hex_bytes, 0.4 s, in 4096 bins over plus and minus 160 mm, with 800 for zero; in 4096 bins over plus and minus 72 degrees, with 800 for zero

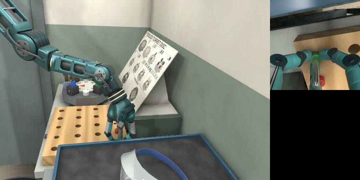R -23 478 613, 0 100 0, -88 0 47, 16, tips 0 -16 153, 15 9 153, -14 8 152. Base. Camera 1387, 3 42 91, 100 -6 0

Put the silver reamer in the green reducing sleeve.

7FE7FB671800800800FE680080080080080080080C7FD7F5800800800
